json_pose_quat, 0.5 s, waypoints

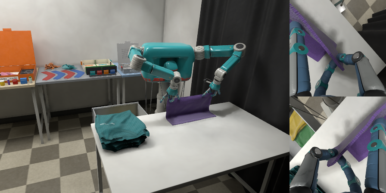R 323 -34 960, -30 -6 -95, 93 21 -31, 0, tips 0 -9 120, 83 0 119, 0 5 118, -75 0 122. L 242 340 960, -30 -7 -95, -93 -20 31, 0, tips 0 6 120, 83 0 119, 0 -6 120, -85 0 117. Base. Camera 1773 -472 1615, -91 15 -39, 15 99 3
{"right": {"position": [0.323, -0.034, 0.960], "rotation": [0.099, -0.616, -0.772, 0.120], "gripper": 0.000, "thumb": [0.000, -0.009, 0.120], "index": [0.083, 0.000, 0.119], "middle": [0.000, 0.005, 0.118], "ring": [-0.075, 0.000, 0.122]}, "left": {"position": [0.242, 0.340, 0.960], "rotation": [0.125, 0.768, -0.621, -0.095], "gripper": 0.000, "thumb": [0.000, 0.006, 0.120], "index": [0.083, 0.000, 0.119], "middle": [0.000, -0.006, 0.120], "ring": [-0.085, 0.000, 0.117]}, "base": [0.000, 0.000, 0.000]}

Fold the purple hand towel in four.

{"right": {"position": [0.335, -0.031, 0.941], "rotation": [0.103, -0.616, -0.771, 0.126], "thumb": [0.000, 0.008, 0.108], "index": [0.085, 0.000, 0.118], "middle": [0.000, -0.017, 0.101], "ring": [-0.076, 0.000, 0.122]}, "left": {"position": [0.251, 0.342, 0.941], "rotation": [0.130, 0.768, -0.619, -0.101], "thumb": [0.000, -0.010, 0.108], "index": [0.085, 0.000, 0.117], "middle": [0.000, 0.020, 0.098], "ring": [-0.086, 0.000, 0.117]}}
